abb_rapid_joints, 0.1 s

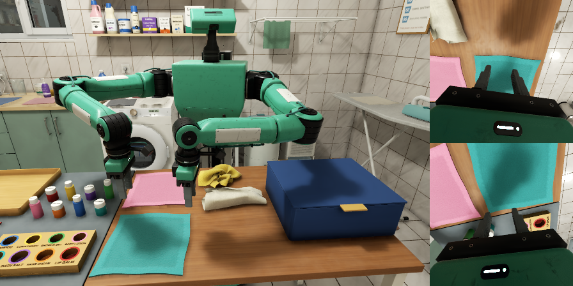R joints 94 35 -99 93 -86 83 -42, 628 -169 953, -1 0 -100, 99 15 -1, 44. L joints 82 19 -83 85 -97 94 159, 627 37 947, -2 0 -100, 100 7 -2, 44. Torso joints 626. Base. Camera 1238 219 1391, -91 -16 -39, -17 99 0
T_ROB_R: MoveAbsJ [94.2,35.3,-99.1,92.6,-86.4,83.2,-42.2], vmax, fine, tool0;
T_ROB_R: g_MoveTo 44.3;
T_ROB_L: MoveAbsJ [82.1,19.3,-82.7,85.0,-97.3,94.4,158.7], vmax, fine, tool0;
T_ROB_L: g_MoveTo 44.0;
Set_torso [625.8];
Set_base [0.0,0.0,0.0];

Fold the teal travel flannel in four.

T_ROB_R: MoveAbsJ [93.3,31.8,-99.0,83.8,-86.5,83.0,-48.7], vmax, fine, tool0;
T_ROB_L: MoveAbsJ [82.2,16.4,-82.8,77.5,-98.3,93.2,157.6], vmax, fine, tool0;
Set_torso [626.7];
Set_base [-0.1,0.1,0.0];
